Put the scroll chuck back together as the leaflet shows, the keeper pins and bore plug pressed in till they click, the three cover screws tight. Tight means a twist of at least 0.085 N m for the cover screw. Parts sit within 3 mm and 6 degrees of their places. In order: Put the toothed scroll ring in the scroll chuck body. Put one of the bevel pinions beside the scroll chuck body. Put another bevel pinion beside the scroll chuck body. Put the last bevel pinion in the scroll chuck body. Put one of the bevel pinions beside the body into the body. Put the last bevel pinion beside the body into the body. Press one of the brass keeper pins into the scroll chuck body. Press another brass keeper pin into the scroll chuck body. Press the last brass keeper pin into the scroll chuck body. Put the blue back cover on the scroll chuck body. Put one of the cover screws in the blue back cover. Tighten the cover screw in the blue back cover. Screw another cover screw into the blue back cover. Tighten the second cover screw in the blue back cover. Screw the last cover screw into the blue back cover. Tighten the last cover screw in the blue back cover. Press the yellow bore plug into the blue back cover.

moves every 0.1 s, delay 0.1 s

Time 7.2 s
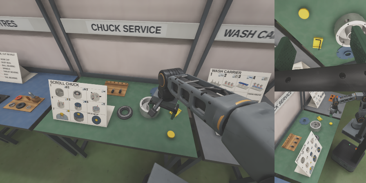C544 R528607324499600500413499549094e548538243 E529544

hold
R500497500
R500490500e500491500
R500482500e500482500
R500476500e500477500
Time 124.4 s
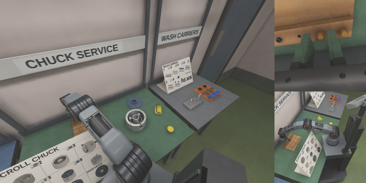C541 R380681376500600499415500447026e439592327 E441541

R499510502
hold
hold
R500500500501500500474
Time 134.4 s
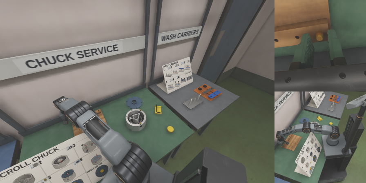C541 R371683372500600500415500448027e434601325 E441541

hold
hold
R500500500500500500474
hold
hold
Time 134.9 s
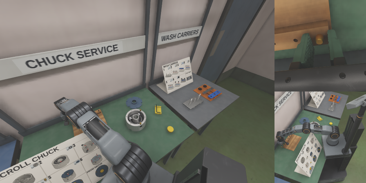C541 R371685372500600500415500448027e434602325 E441541

hold
hold
hold
R500499500
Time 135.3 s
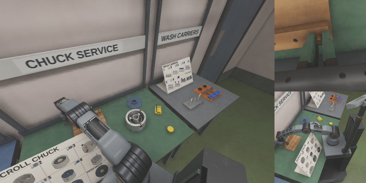C541 R371685372500600500415500448011e434602325 E441541

R500494500
R500489500
R500486500
R500487500
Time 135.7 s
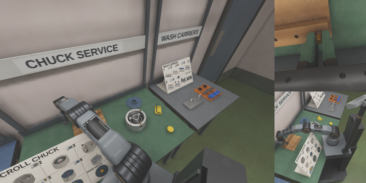C541 R371681372500600500415500448011e434601325 E441541

R500492500
hold
hold
hold
R507498500
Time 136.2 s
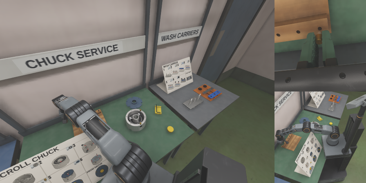C541 R371679372500600500415500448011e434598324 E441541

R515496500
R528492501
R539489501
R551485501
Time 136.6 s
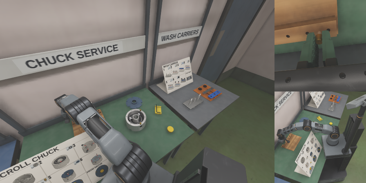C541 R377677372500600500415500448011e437591325 E441541

R559483501
R563484501
R564486502
R564489502
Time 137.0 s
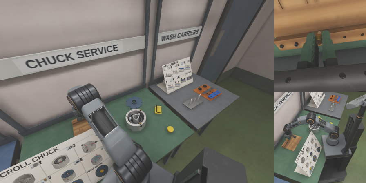C541 R400671373499600500415500448011e450572324 E441541

R564492502
R565495501
R565497501
R565499502
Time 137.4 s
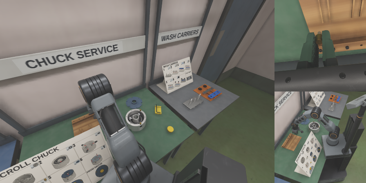C541 R427667373500600500415500448011e464560322 E441541

R565500502
R564500502
R563500502499500500500
R558500502
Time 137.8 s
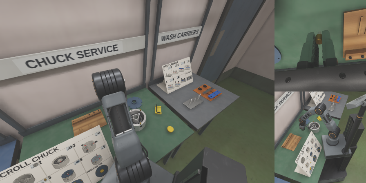C541 R454667374500600501415500448011e477554321 E441541

R549500502
R535500502
R522500502
R510500501
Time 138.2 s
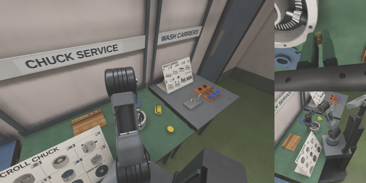C541 R475667374499600500415499448011e486552321 E441541

hold
hold
hold
R500503501
